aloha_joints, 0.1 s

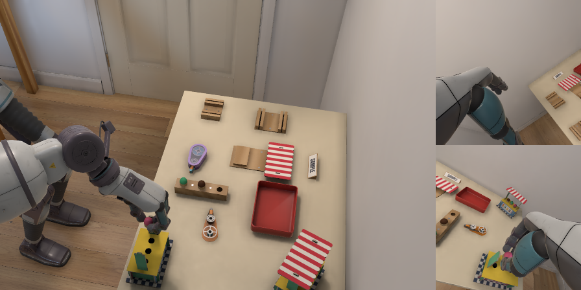R joints 92 76 -70 124 52 -69 59, 657 -356 949, -1 0 -100, 100 -10 -1, 12, tips 22 40 153, 30 73 155, 6 72 155. L joints 101 53 -32 109 64 -108 37, 706 332 1264, 0 0 -100, -100 0 0, 119, tips 22 14 152, 30 -130 154, 6 -130 154. Torso joints 431. Base. Camera 940 -886 1885, -15 64 -76, 97 25 2
[1.761, 0.921, -0.566, 1.905, 1.124, -1.881, 0.639, 1.00, 0.022, 0.014, 0.152, 0.030, -0.130, 0.154, 0.006, -0.130, 0.154, 1.609, 1.319, -1.215, 2.165, 0.902, -1.200, 1.028, 0.10, 0.022, 0.040, 0.153, 0.030, 0.073, 0.155, 0.006, 0.072, 0.155, 0.431, 0.000, 0.000, 0.000]

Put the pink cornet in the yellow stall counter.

[1.760, 0.922, -0.566, 1.907, 1.125, -1.880, 0.640, 1.00, 0.022, 0.014, 0.152, 0.030, -0.130, 0.154, 0.006, -0.130, 0.154, 1.581, 1.316, -1.273, 2.156, 0.826, -1.142, 1.070, 0.00, 0.023, 0.044, 0.152, 0.030, 0.070, 0.154, 0.006, 0.071, 0.154, 0.432, 0.000, 0.000, 0.000]
